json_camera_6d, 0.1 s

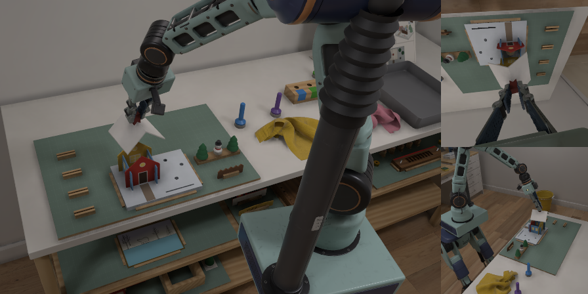R -208 -83 1071, -34 41 85, -80 36 -49, 17. Base. Camera 884, 8 -75 -66
{"arm": {"position": [-0.208, -0.083, 1.071], "rotation": [0.504, 0.838, -0.208, -0.795, 0.357, -0.490], "gripper": 0.017}, "base": [0.000, 0.000, 0.000]}

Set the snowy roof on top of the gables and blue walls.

{"arm": {"position": [-0.207, -0.053, 1.079], "rotation": [0.400, 0.877, -0.265, -0.871, 0.274, -0.407], "gripper": 0.011}, "base": [0.000, 0.000, 0.000]}
